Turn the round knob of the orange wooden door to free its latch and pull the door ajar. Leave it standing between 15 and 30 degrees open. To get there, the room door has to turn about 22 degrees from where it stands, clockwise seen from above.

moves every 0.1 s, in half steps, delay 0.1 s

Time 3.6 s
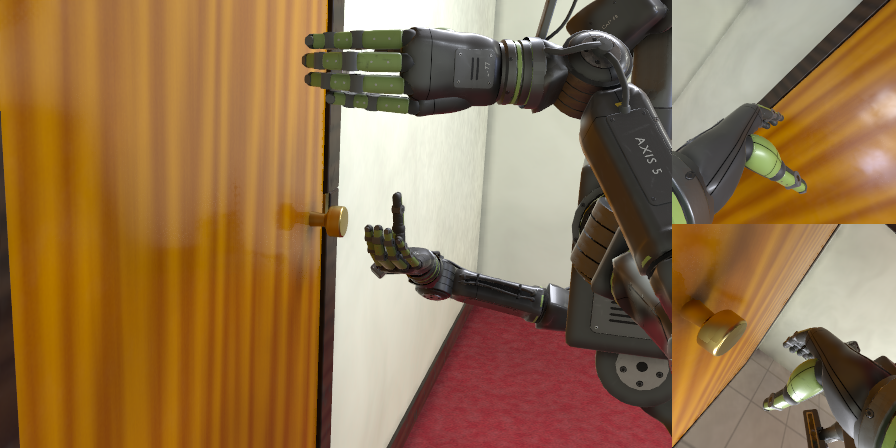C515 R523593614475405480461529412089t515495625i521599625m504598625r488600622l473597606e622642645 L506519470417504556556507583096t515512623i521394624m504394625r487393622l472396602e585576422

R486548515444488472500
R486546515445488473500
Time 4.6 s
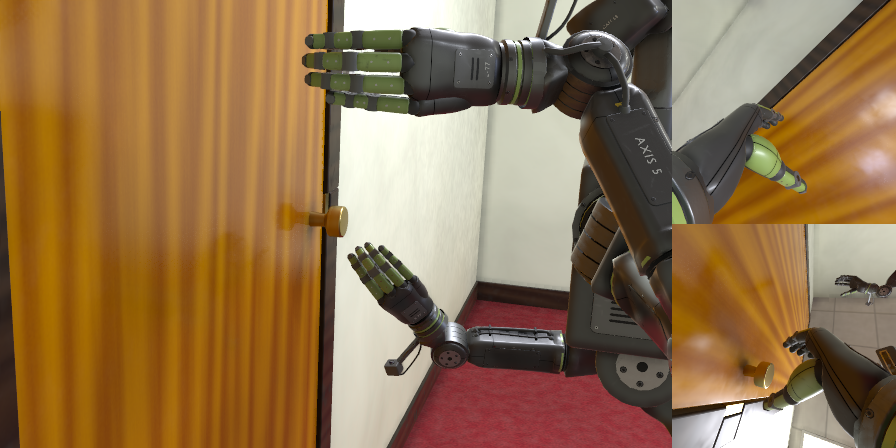C515 R515613622440431541476467409089t515495625i521599625m504598625r488600622l473597606e628649622 L506519470417504556556507583096t515512623i521394624m504394625r487393622l472396602e585576422

hold
hold
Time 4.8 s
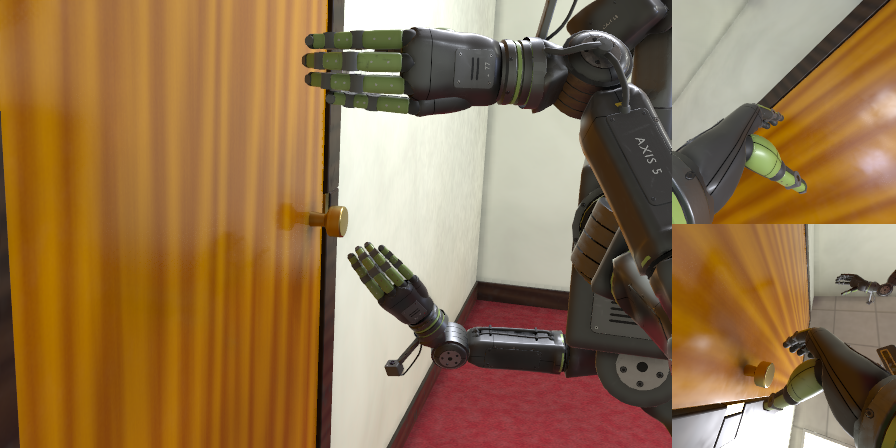C515 R515613622440432541476466409089t515495625i521599625m504598625r488600622l473597606e628650622 L506519470417504556556507583096t515512623i521394624m504394625r487393622l472396602e585576422

hold
hold
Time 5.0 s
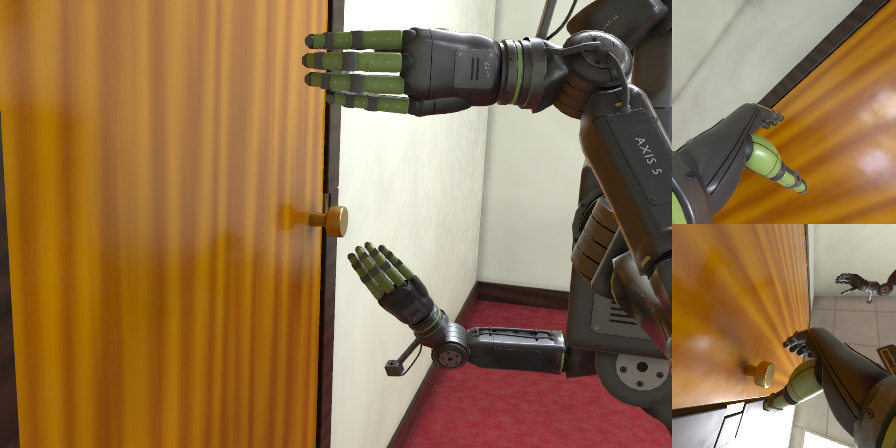C515 R515613622440432541476466409089t515495625i521599625m504598625r488600622l473597606e628650621 L506519470417504556556507583096t515512623i521394624m504394625r487393622l472396602e585576422

R497500502 L498498504
R496500505 L496498505
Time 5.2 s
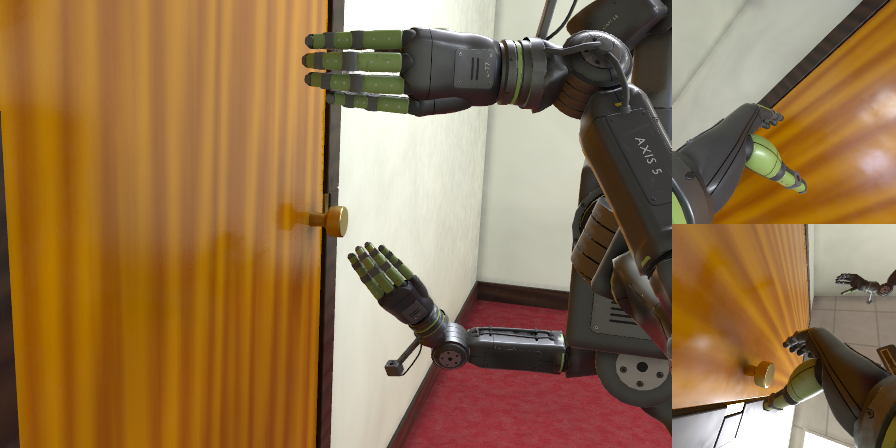C515 R515613622440431541476467409089t515495625i521599625m504598625r488600622l473597606e628650621 L506519470417504556556507583096t515512623i521394624m504394625r487393622l472396602e585576422

R498498504
hold
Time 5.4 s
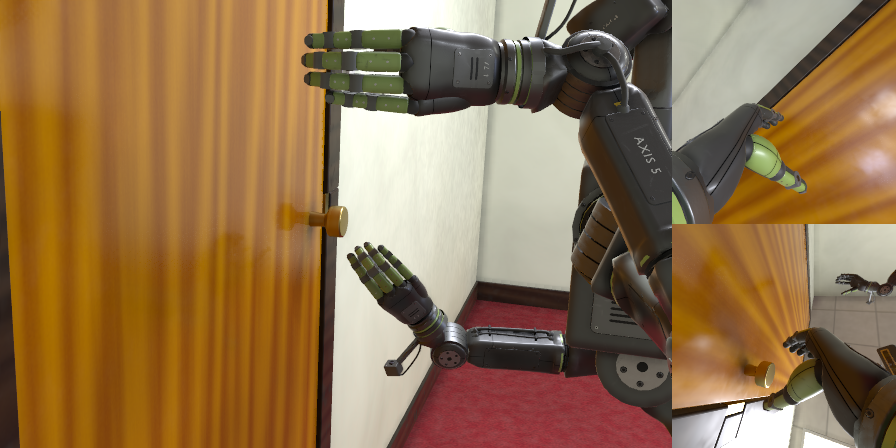C515 R515613623440431541476467409089t515495625i521599625m504598625r488600622l473597606e628650622 L506518470417504556556507583096t515512623i521394624m504394625r487393622l472396602e585576422

hold
hold
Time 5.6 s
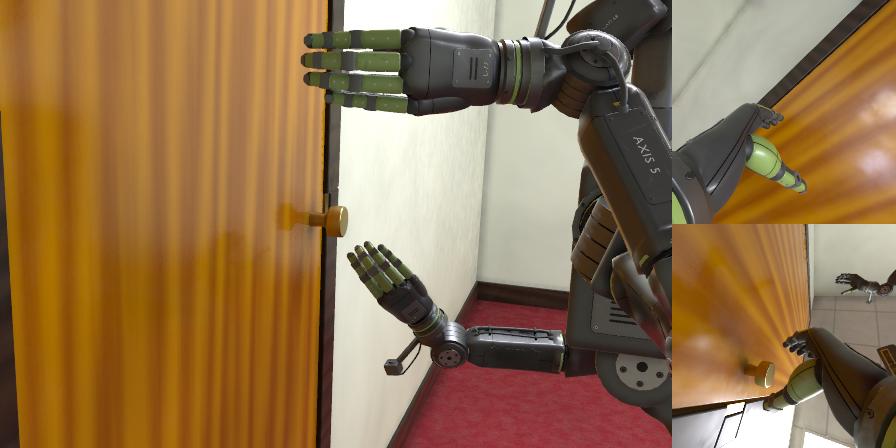C515 R515613623440431541476467409089t515495625i521599625m504598625r488600622l473597606e628650622 L506518470417504556556507583096t515512623i521394624m504394625r487393622l472396602e585576422

R492494506t500503499i500494500m500495500r500495500l500485503
R483484510
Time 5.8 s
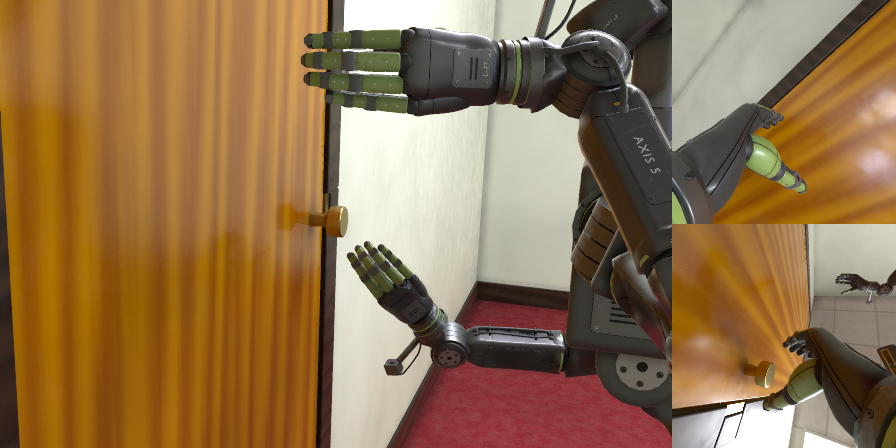C515 R515613623440431541476467409088t515495625i521599625m504598625r488599622l473596606e628650622 L506518470417504556556507583096t515512623i521394624m504394625r487393622l472396602e585576422

R475476513t500503500i500495500m500495500r500495500l500488502 L498498504
R469470515t500505500i500495500m500495500r500495500l500492501
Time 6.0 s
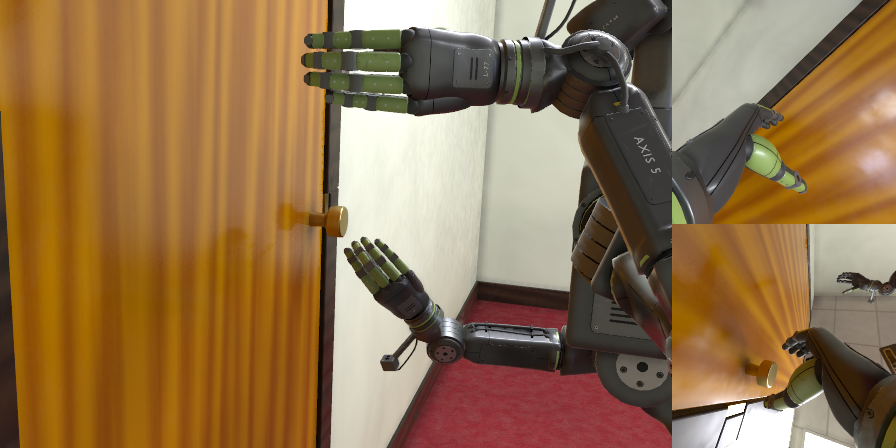C515 R513610624440431541476467409080t515498624i521593625m504594625r488595622l473583609e626650622 L506518470417504556556507583096t515512623i521394624m504394625r487393622l472396602e585576422

R469468518t500506500i500494500m500495500r500495500l500493500
R470468520i500494500m500495500r500495500
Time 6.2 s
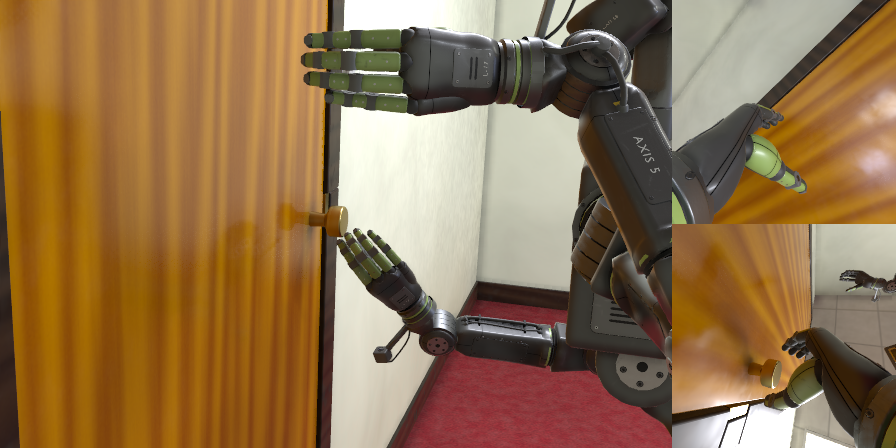C515 R510607625440431541476467409075t515501624i521590625m504591625r488592622l473579609e623650624 L506518470417504556556507583096t515512623i521394624m504394625r487393622l472396602e585576422

R473474517t500505500i500494500m500495500r500495500l500495500
R481480514t500505500i500494500m500495500r500495500l500494500
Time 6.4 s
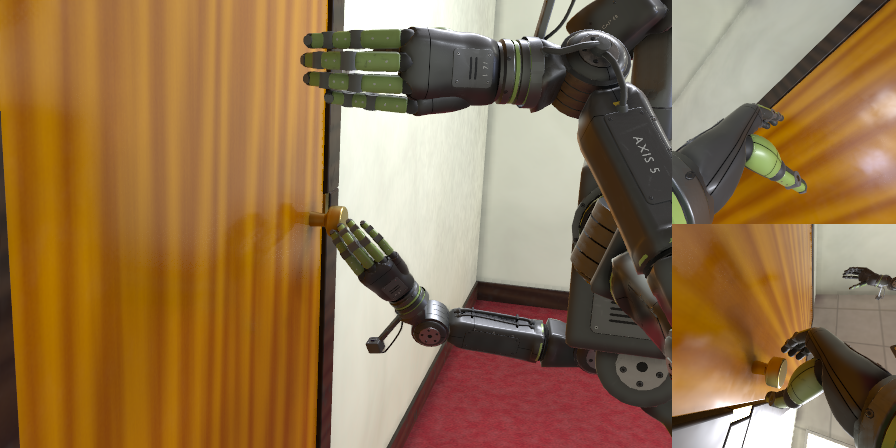C515 R506603627440431541476467409068t515504624i521586625m504588625r488589622l473575609e620649626 L506518470417504556556507583096t515512623i521394624m504394625r487393622l472396602e585576422

R487486510t500505500i500495500m500495500r500495500
R493490508t500505500i500495500m500495500r500495500l500495500
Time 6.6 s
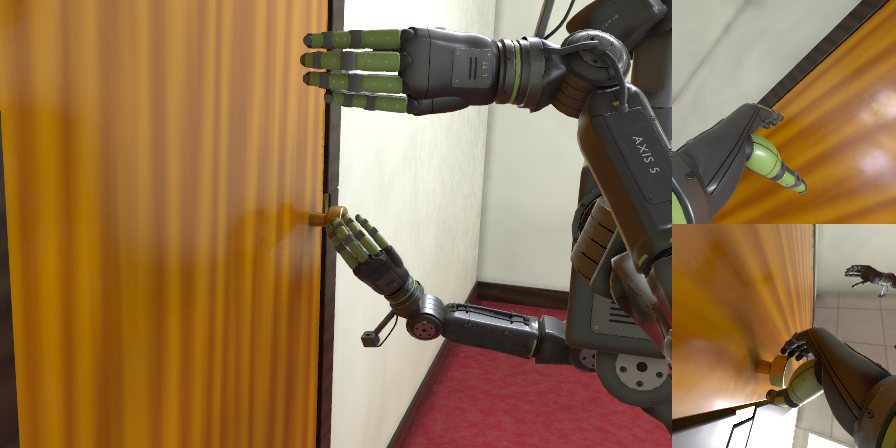C515 R505602628440431541476467409061t515507624i521582625m504585625r488586622l473571609e617649627 L506518470417504556556507583096t515512623i521394624m504394625r487393622l472396602e585576422

R496496505t500505500i500495500m500495500r500495500l500495500
Rt500505500i500500501m500499500r500495500l500495500
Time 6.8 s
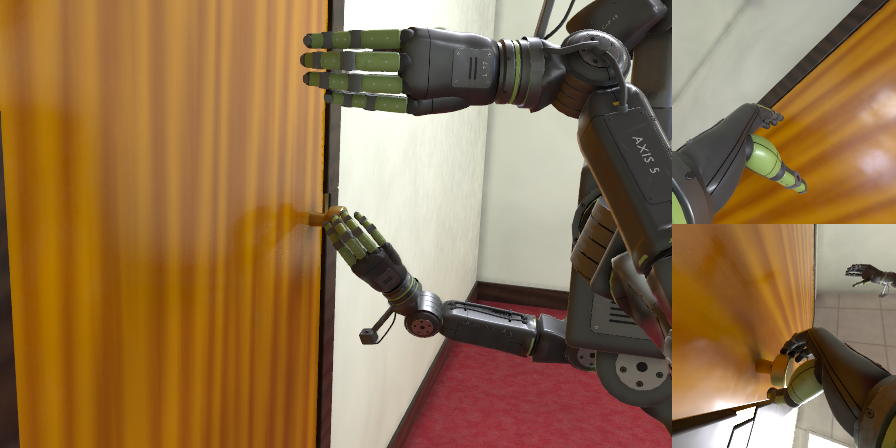C515 R504601629440431541476467409056t515510624i521581625m504582625r488582622l473568609e616649627 L506518470417504556556507583096t515512623i521394624m504394625r487393622l472396602e585576422

Rt500505500i500501500m500501500r500495500l500495500
Rt500505500m500501500r500495500l500496500
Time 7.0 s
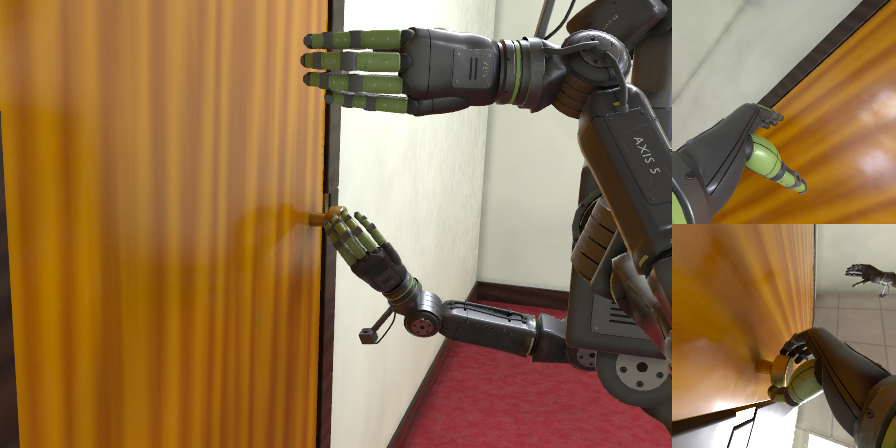C515 R504601629440431541476467409053t515513624i521581626m504582625r488579622l473565609e616649627 L506518470417504556556507583096t515512623i521394624m504394625r487393622l472396602e585576422

Rt500505500r500495500l500496500
Rt500505500r500495500l500496500
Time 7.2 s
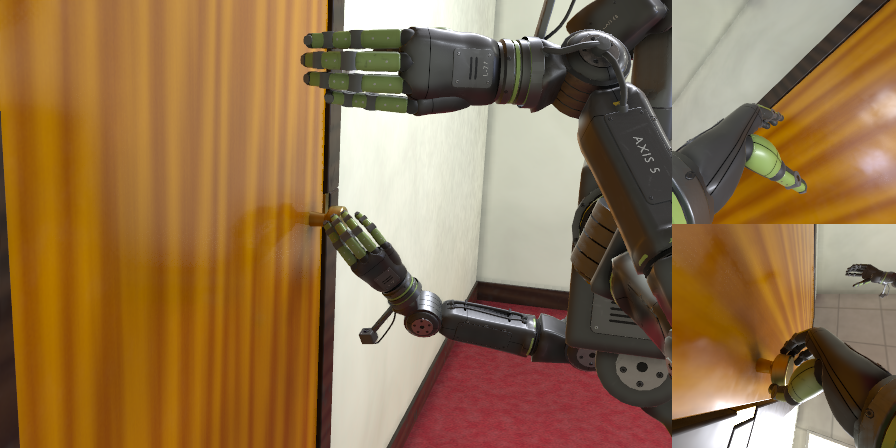C515 R504601629440431541476467409052t515516624i521583625m504583625r488576622l472562609e616649627 L506518470417504556556507583096t515512623i521394624m504394625r487393622l472396602e585576422

Rt500505500r500495500l500496500
Rt499500500r500498500l500498501
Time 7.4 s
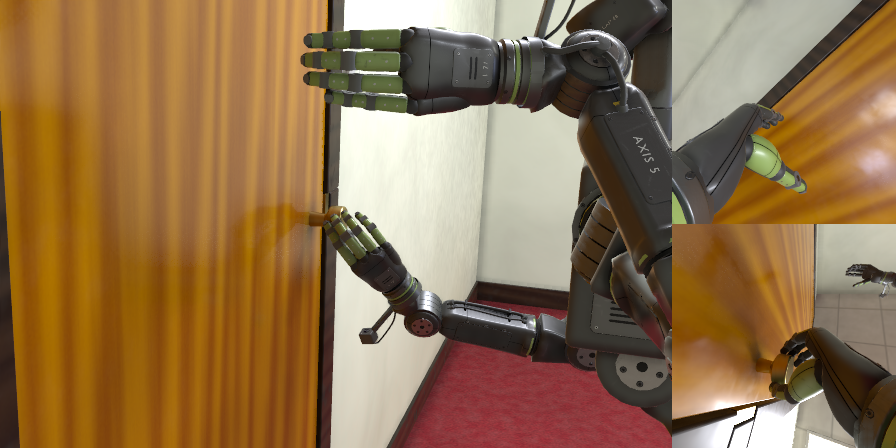C515 R504601629440431541476467409049t515519624i521583625m504583625r488573622l472560609e616649627 L506518470417504556556507583096t515512623i521394624m504394625r487393622l472396602e585576422

Rt501516497i500491499m500495499r500504500l500520500
Rt503532490i499482498m500490498
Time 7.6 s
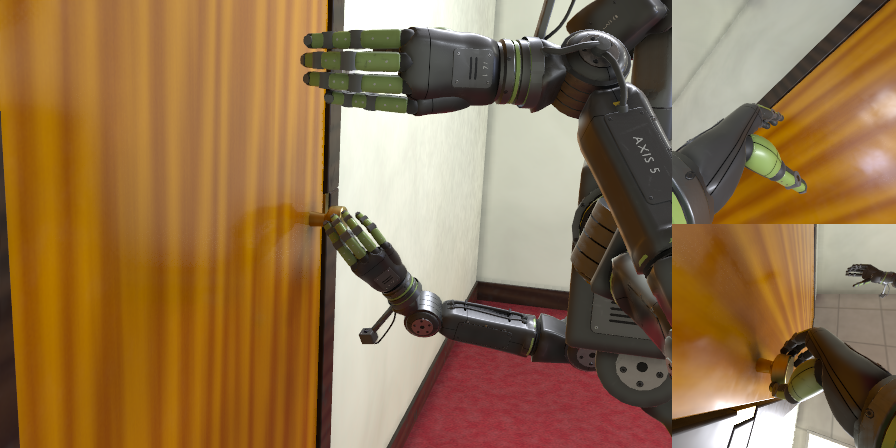C515 R504601629440431541476467409049t515519624i521582625m504583625r488573622l472559610e616649627 L506518470417504556556507583096t515512623i521394624m504394625r487393622l472396602e585576422

Rt505543482i499476495m500487497
Rt504541483i499476495m500486497
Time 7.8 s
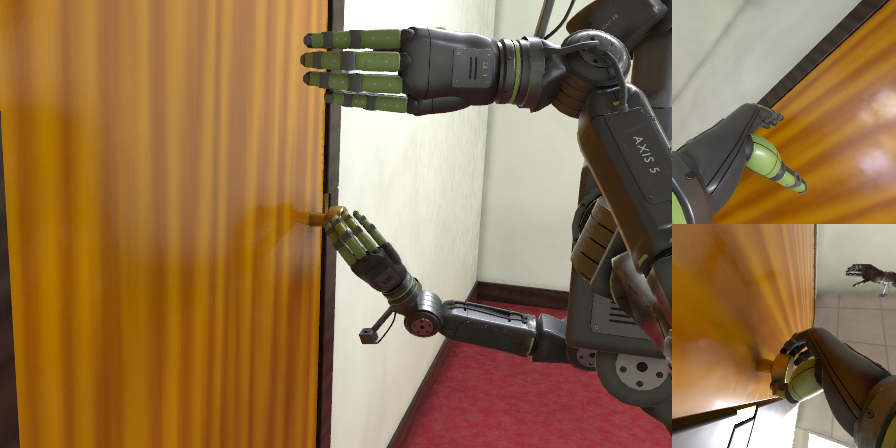C515 R504601629440431541476467409045t515522624i521582625m504583625r488577622l472577609e616649627 L506518470417504556556507583096t515512623i521394624m504394625r487393622l472396602e585576422

Rt505541483i499473495m501484497r500494499l500499500
hold
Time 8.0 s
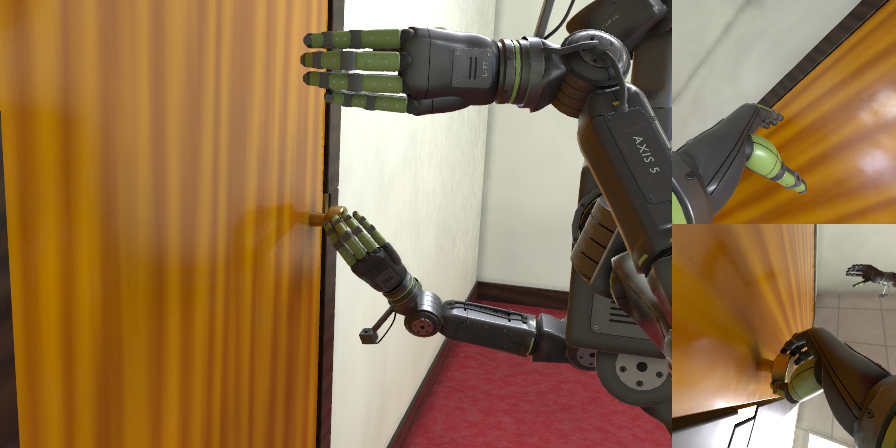C515 R504601629440431541476467409044t515523624i521581625m504583625r488577622l472579609e616649628 L506518470417504556556507583096t515512623i521394624m504394625r487393622l472396602e585576422

R498498501504498499500r500494499
R500498503510498497500t505542482r500498500
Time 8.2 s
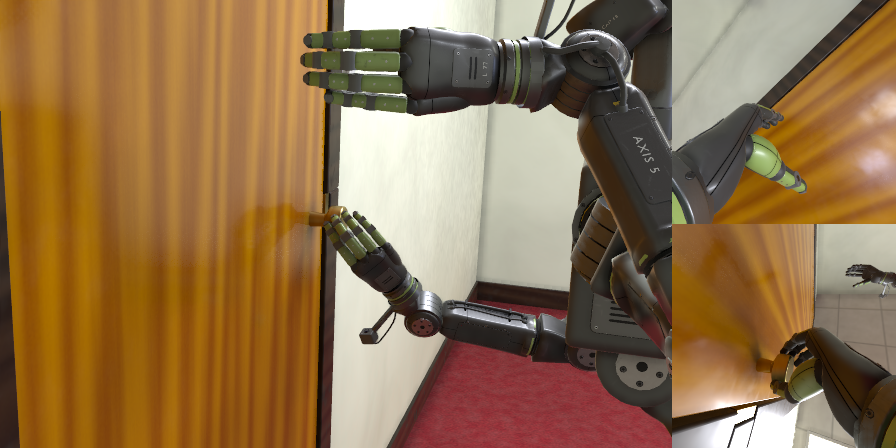C515 R504601629440431541476467409044t515522624i521581625m504582625r487574622l472577609e616649628 L506518470417504556556507583096t515512623i521394624m504394625r487393622l472396602e585576422

R501498504518500494500
R499498506528500491500r501500500
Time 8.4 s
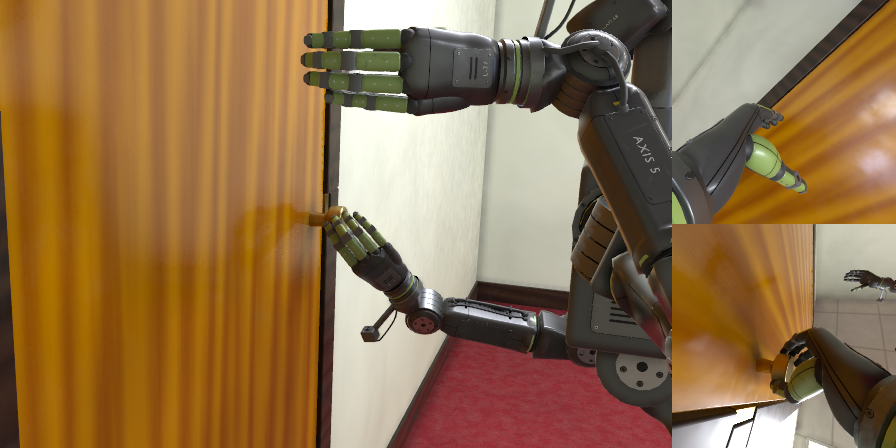C515 R504601629438430537475472407044t516522624i521581625m504582626r487574622l472577609e617648630 L506518470417504556556507583096t515512623i521394624m504394625r487393622l472396602e585576422

R499498506536498491500
R499496506537498490500
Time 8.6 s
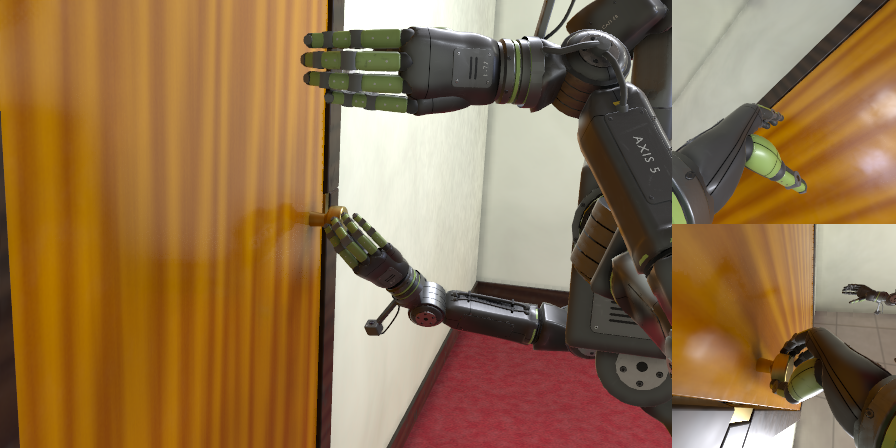C515 R504601630436429529474484405044t516523624i521581625m504582626r488574622l472577609e618646635 L506518470417504556556507583096t515512623i521394624m504394625r487393622l472396602e585576422

R499496506537498490500r500498499e510460574
R498496504537498490500
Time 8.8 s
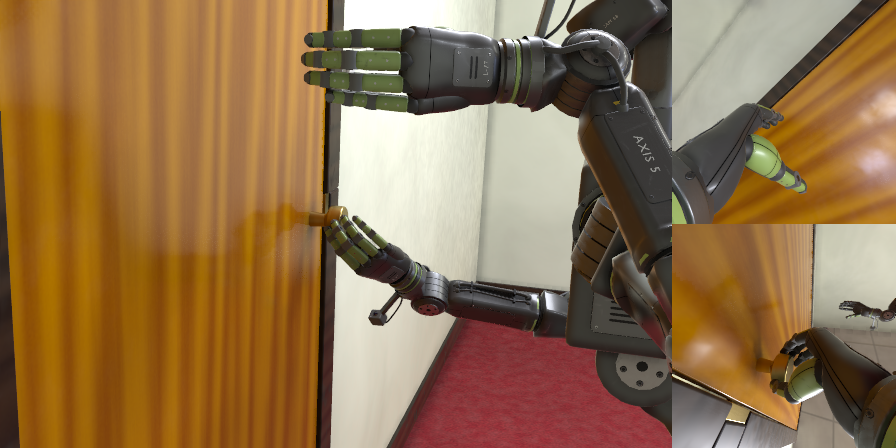C515 R504601630433428520474498403044t516523624i521581625m504582626r488574622l472577609e620643642 L506518471417504556556507583096t515512623i521394624m504394625r487393622l472396602e585576422

R498494504537498490500
R498494504537498490500t503541483r500496499
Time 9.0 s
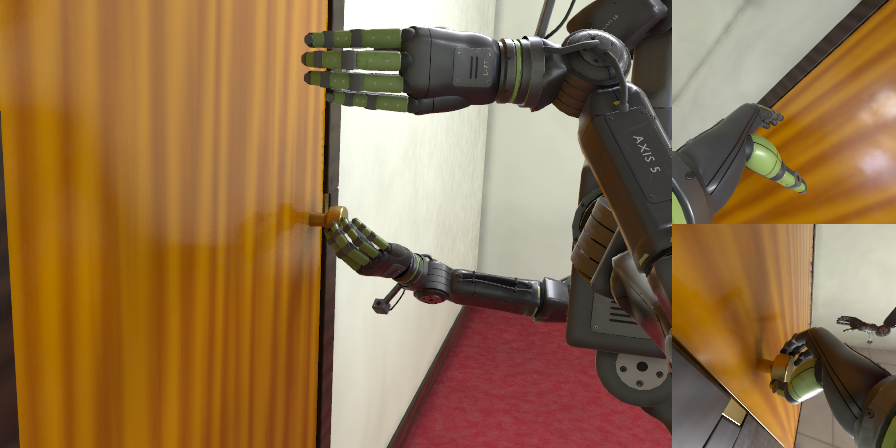C515 R505601630430429510474512404044t516522624i521581625m504582626r488574621l472577609e621639650 L506518471417504556556507583096t515512623i521394624m504394625r487393622l472396602e585576422

R497492502537498490500
R496490501537498490500m500484496r500499500
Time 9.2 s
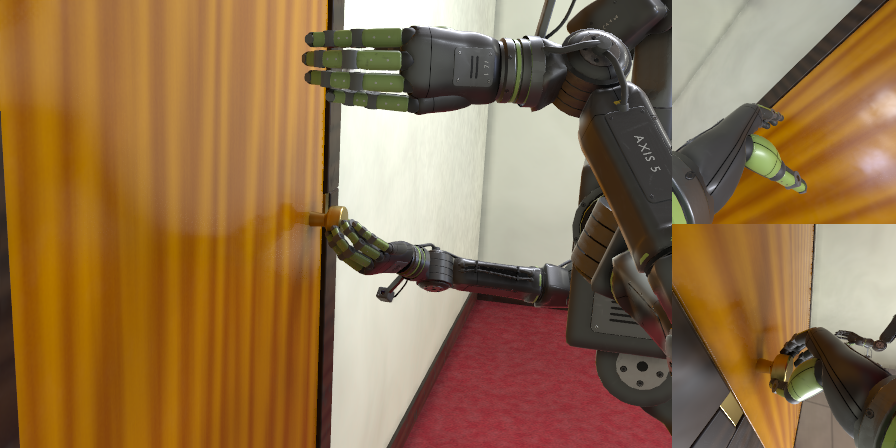C515 R505601631428431501475526407043t517523624i520580625m504582626r487573621l472577609e622633657 L506518471417504556556507583096t515512623i521394624m504394625r487393622l472396602e585576422

R496490501537498490500t501541483r500501501
R494490499537498490500r500504501
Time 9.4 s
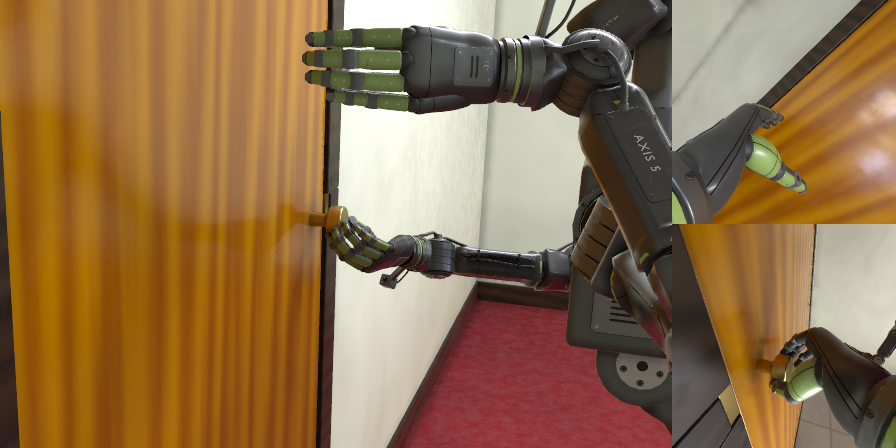C515 R505601631425434492476539411043t517523624i520580625m504582626r487572621l472577609e623627663 L506518471417504556556507583096t515512623i521394624m504394625r487393622l472396602e585576422

R496490498531498492500
R496490495522498493500
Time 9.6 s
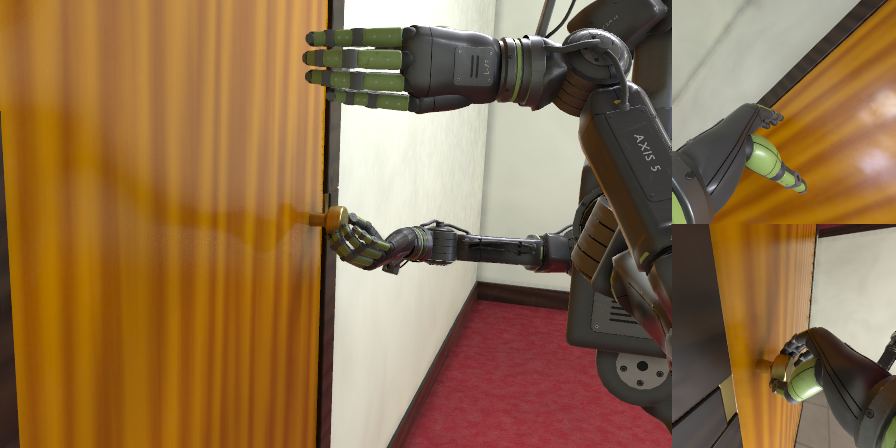C515 R505600631423439484477551417043t517523624i520580625m503582626r487573621l472577609e624621669 L506518471417504556556507583096t515512623i521394624m504394625r487393622l472396602e585576422

R500492493515498497500t500540483i500476495r500497499
R506492488r500494499
